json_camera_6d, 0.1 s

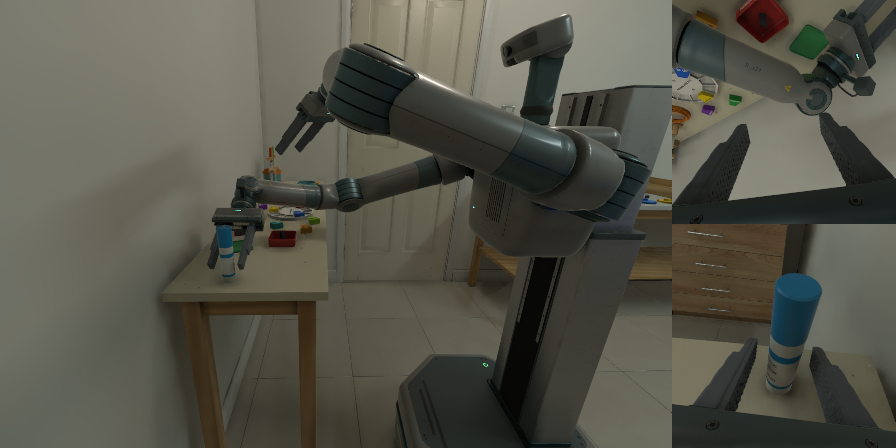R -266 95 734, -2 76 -65, -100 -1 1, 60. L -128 -215 849, -62 56 54, -47 28 -83, 80. Base. Camera 377, 2 -95 -32
{"right": {"position": [-0.266, 0.095, 0.734], "rotation": [0.002, -0.654, -0.756, -1.000, -0.013, 0.008], "gripper": 0.060}, "left": {"position": [-0.128, -0.215, 0.849], "rotation": [0.623, 0.777, -0.092, -0.474, 0.281, -0.834], "gripper": 0.080}, "base": [0.000, 0.000, 0.000]}

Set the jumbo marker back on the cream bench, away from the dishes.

{"right": {"position": [-0.266, 0.098, 0.736], "rotation": [0.003, -0.655, -0.756, -1.000, -0.014, 0.008], "gripper": 0.077}, "left": {"position": [-0.127, -0.215, 0.849], "rotation": [0.623, 0.777, -0.093, -0.474, 0.281, -0.834], "gripper": 0.080}, "base": [0.000, 0.000, 0.000]}
